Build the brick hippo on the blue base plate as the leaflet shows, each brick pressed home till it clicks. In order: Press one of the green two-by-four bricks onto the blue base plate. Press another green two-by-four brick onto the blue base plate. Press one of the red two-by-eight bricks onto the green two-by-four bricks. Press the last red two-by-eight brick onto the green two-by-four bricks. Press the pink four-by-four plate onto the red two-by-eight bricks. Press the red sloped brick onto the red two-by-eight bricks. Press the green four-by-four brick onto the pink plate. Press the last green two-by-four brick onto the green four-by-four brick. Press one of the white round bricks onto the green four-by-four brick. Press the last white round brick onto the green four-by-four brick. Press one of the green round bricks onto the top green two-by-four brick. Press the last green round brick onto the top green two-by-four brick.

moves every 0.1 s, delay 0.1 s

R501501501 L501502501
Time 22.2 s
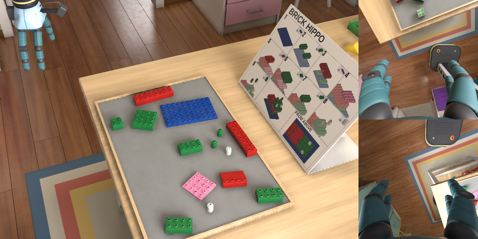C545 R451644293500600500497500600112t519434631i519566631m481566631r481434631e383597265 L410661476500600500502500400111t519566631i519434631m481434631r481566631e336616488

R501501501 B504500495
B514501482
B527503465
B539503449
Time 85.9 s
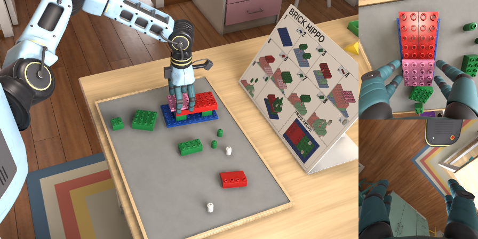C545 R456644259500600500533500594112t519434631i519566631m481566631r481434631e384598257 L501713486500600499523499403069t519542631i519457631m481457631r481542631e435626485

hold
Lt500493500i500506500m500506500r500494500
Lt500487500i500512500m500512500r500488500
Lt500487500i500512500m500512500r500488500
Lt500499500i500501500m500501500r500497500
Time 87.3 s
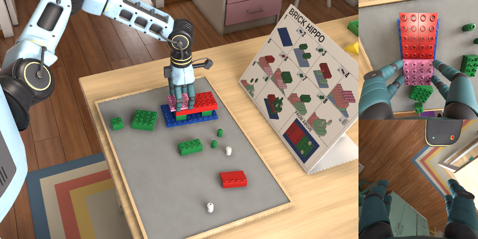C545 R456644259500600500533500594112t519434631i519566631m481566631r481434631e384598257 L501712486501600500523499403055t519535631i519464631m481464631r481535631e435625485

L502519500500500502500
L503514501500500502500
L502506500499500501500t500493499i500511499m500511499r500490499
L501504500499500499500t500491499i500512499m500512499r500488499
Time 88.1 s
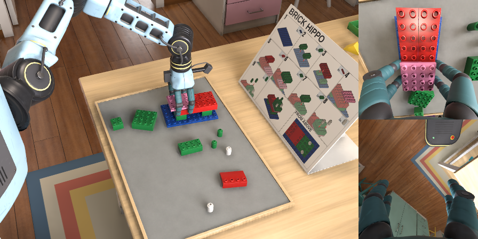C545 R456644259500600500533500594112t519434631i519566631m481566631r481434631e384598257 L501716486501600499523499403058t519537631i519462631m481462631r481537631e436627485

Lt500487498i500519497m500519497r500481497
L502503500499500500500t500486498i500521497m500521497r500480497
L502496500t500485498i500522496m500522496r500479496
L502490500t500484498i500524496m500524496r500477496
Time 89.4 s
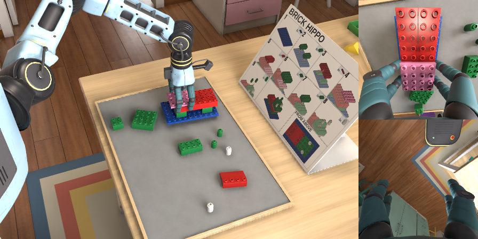C545 R456644259500600500533500594112t519434631i519566631m481566631r481434631e384598257 L501714486500600500523500403057t519536631i519462631m481463631r481536631e435626485

L502507499t500476494i500537489m500537489r500465489
L502505499t500475494i500538488m500538488r500464489
L502504499i500539488m500539488r500463488
Lt500474493i500541487m500540487r500461487
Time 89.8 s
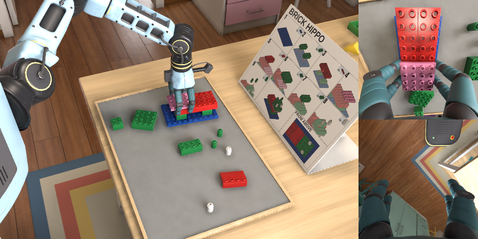C545 R456644259500600500533500594112t519434631i519566631m481566631r481434631e383598257 L501716486500600500523500403056t519535631i519463631m481463631r481536631e436626485

L501502500t500473493i500542486m500542486r500460486
Lt500472492i500543485m500543485r500459485
Lt500471492i500544484m500544484r500458484
Li500545483m500545483r500457483
Lt500474493i500541486m500541486r500461486
Lt500479497i500533493m500533493r500467492
Lt500496503i500513502m500513502r500488502
Lt500517504i500488504m500488504r500515504
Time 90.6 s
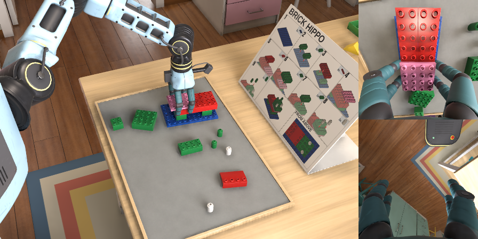C545 R456644259500600500533500594112t519434631i519566631m481566631r481434631e383598257 L501716486500600500523500403057t519536632i519462632m481463632r481536631e436627485

Lt500529500i500478501m500477501r500525501
Li500473498m500473498r500524499
Lt500516497r500519497
Lm500489497r500511497
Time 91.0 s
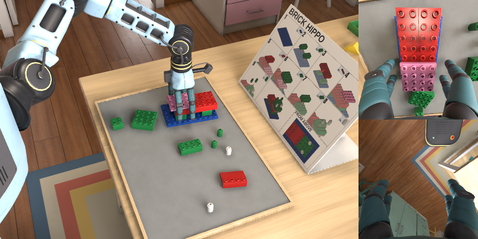C545 R456644259500600500533500594112t519434631i519566631m481566631r481434631e384598257 L501716486500600500523500403105t519563632i519441633m481441633r481558633e436627485

Lt500502499
L501500499t500494499i500504499m500504499r500496499
L502494499t500488500i500511500m500511500r500489500
L502487499500499501500t500489500m500512500r500488500e488492500
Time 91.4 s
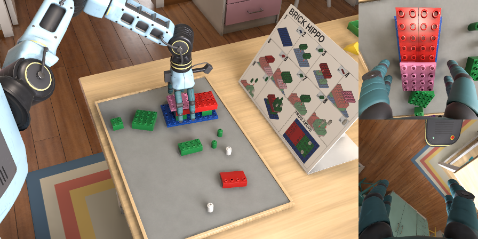C545 R456644259500600500533500594112t519434631i519566631m481566631r481434631e384598257 L501716486500600500523500403108t519562631i519437632m481437631r481562631e436627485

L502482499500491501500t500489500i500510500m500511500r500489500
L502482499500481500500t500498500i500503500m500504500r500497500
L502486500500463500500t500486501i500521501m500521501r500479501
L501492500500447500500t500497500i500503500m500504500r500497500
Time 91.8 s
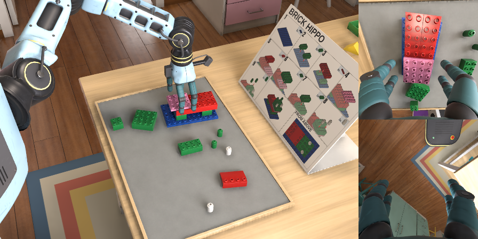C545 R456644259500600500533500594112t519434631i519566631m481566631r481434631e384598257 L501710486500600500537500407087t519552631i519448632m481448631r481551632e434625485

L502496500500437500500i500501499r500499499
L502499500500433500500
L502500500500433500500i500498499e495489497
L502501500500436500500
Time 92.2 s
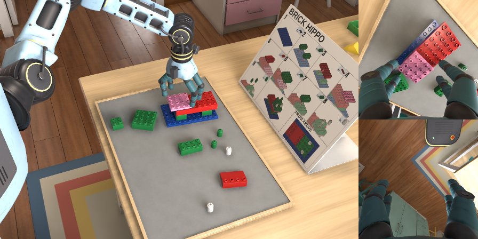C545 R456644259500600500533500594112t519434631i519566631m481566631r481434631e384598257 L501708487500600500590499457079t519548631i519452632m481453632r481547631e434622484

L502501499500446501500
L502501499500459501500
L502501499500476501500
hold
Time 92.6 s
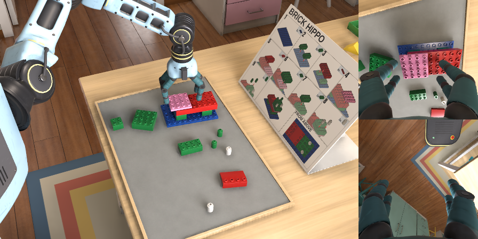C545 R456644259500600500533500594112t519434631i519566631m481566631r481434631e384598257 L501708487500600500598500518079t519548631i519452631m481453631r481548631e435621483

hold
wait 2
L501504499t500493494i500509491m500509490r500490490
L500507499501500500500t500489488i500512487m500512487r500487487
L500512499t500484484i500517483m500517483r500483483
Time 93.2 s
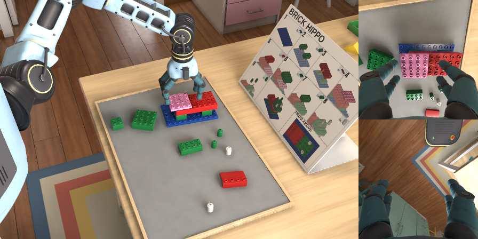C545 R456644259500600500533500594112t519434631i519566631m481566631r481434631e384598257 L501708487500600500597500523076t519546630i519454630m481454630r481546630e436621483

L501515499t500486485i500514486m500514486r500487486
L502516499t500489489i500510489m500510489r500490489
L502516500t500497497i500500499m500500499r500500499
L501514500t500495498i500508497m500508497r500492497
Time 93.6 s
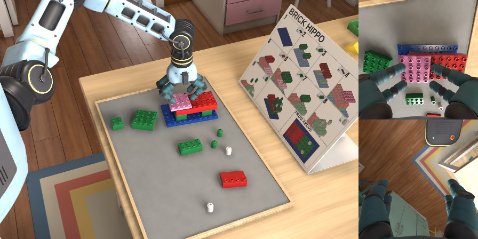C545 R456644259500600500533500594112t519434631i519566631m481566631r481434631e384598257 L501713487500600500597500523039t519528612i519472613m481472613r481528612e437622483

L501511499t500497498i500502498m500502498r500497498
L501508499t500498497r500498497
Lt500499498i500499498m500500498r500500498
Li500507497m500507497r500497499
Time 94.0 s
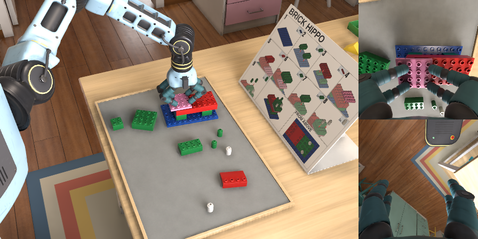C545 R456644259500600500533500594112t519434631i519566631m481566631r481434631e383598257 L501716487500600500597500523031t519524610i519477610m481477609r481524610e438624483

Lt500499500i500504498m500505498
Lt500498499i500508498m500508498r500497499
hold
L502503500t500499500i500505499m500505499r500499499
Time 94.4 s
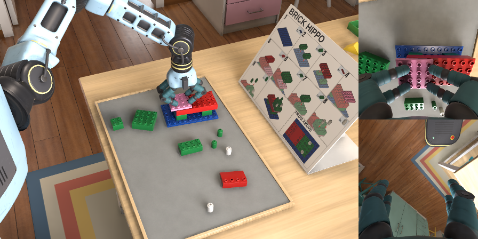C545 R456644259500600500533500594112t519434631i519566631m481566631r481434631e384598257 L501716487500600500597500524028t519524609i519479609m481479609r481524609e438624483

L502507500t500499500i500504499m500504499
L502511500t500499500r500499500
L502515500i500503500m500503500
L502519500t500499500m500502500
L502520500499501500500r500500501
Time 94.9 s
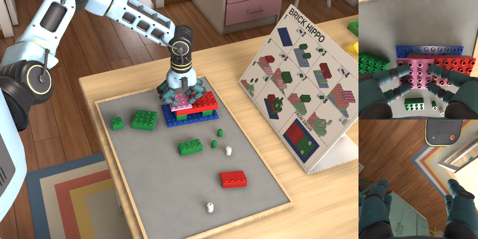C545 R456644259501600500533500594112t519434631i519566631m481566631r481434631e384598257 L501716487500600501597499523028t519525609i519480608m481480608r481525609e438624483

L502519500498501500500i500502500
L502517500499500500500t500500501
L502516500500500500500
L502516500501500501500
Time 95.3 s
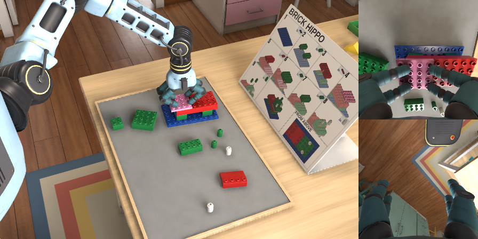C545 R456644258501600500533500594112t519434631i519566631m481566631r481434631e384598257 L501717486502600500597498523028t519524608i519480608m481479608r481524608e438625484

L502516500501500502500
L502516500500500504500
L502516500499501504500
L502516500499501502500
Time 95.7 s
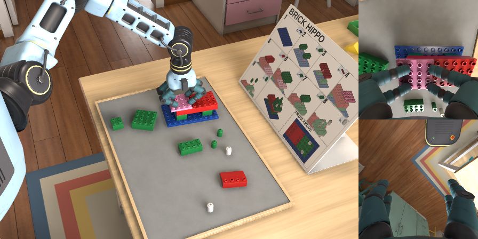C545 R456644259501600500533500594112t519434631i519566631m481566631r481434631e384598257 L501717487501600501597499524028t519524609i519479608m481479607r481524608e439625483

L501515500499500500500
L501509500
L501502500
L502501500
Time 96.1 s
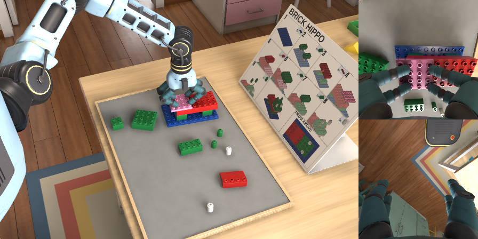C545 R456644259500600500533500594112t519434631i519566631m481566631r481434631e384598257 L501717487500600500597499524028t519524609i519480608m481479608r481524609e438625483

hold
hold
hold
hold
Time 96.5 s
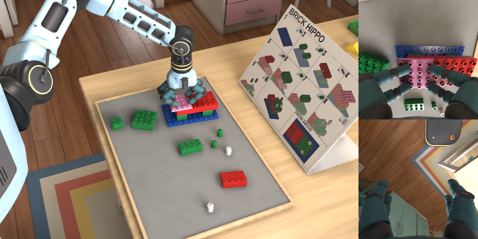C545 R456644259500600500533500594112t519434631i519566631m481566631r481434631e384598257 L501717487500600500597500523028t519525609i519480609m481480609r481525609e438624483

L502504499500500502500
L502506499499500505500i500501500m500501500
L502506500498500507500i500497500m500497500
L502505500498501508500i500495500m500495500
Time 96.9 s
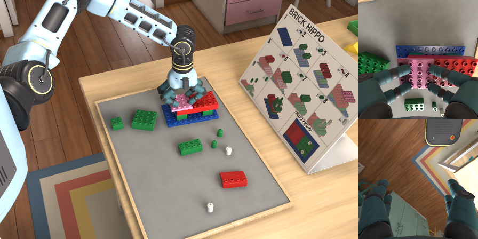C545 R456644259500600500533500594112t519434631i519566631m481566631r481434631e384598257 L501717487497600500597503524028t519525609i519480609m481480609r481525609e439625483

L501500500499501507500i500495500
L501495499499500504500t500501501r500501501
R502501500 L501487499500500499500e486487500
L501481499501500495500t500501501r500501501
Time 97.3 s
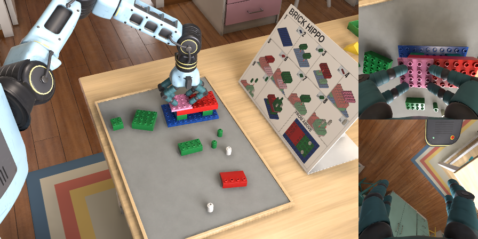C545 R456644259500600500533500594112t519434631i519566631m481566631r481434631e384598257 L501716487491600498597509523033t519525609i519475609m481475609r481525609e441627484

L500484499502500495500t500501500
L501492499501500497500
L502499499
hold
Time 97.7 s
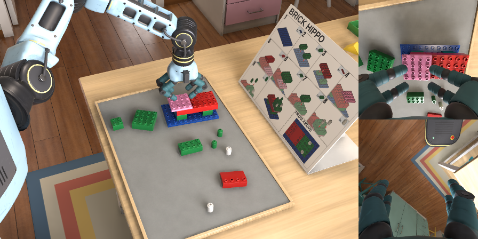C545 R456644259500600500533500594112t519434631i519566631m481566631r481434631e384598257 L501711487496600500597504523034t519525610i519475609m481475609r481525610e437623483

hold
L501484499500500498500
L501470499501500496500
L501471499
